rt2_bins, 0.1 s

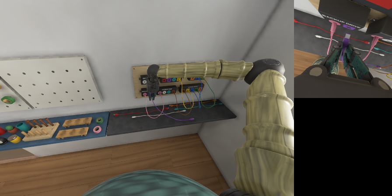R 713 -122 945, 18 1 -98, 3 -100 -1, 14. Base. Camera 134 -11 1432, 76 -10 -65, -13 -99 0

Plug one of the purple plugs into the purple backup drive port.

0 128 128 128 128 128 128 255 128 128 128
